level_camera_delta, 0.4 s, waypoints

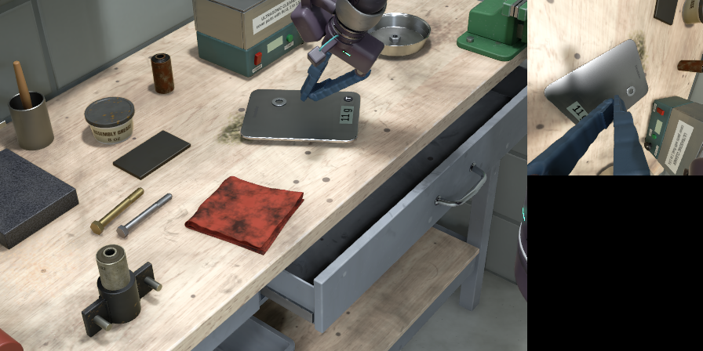R 45 880 1389, -35 89 30, -82 -45 37, 0. Camera 940, -3 61 79, 100 5 0

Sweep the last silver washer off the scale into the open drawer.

R454513552509493513501
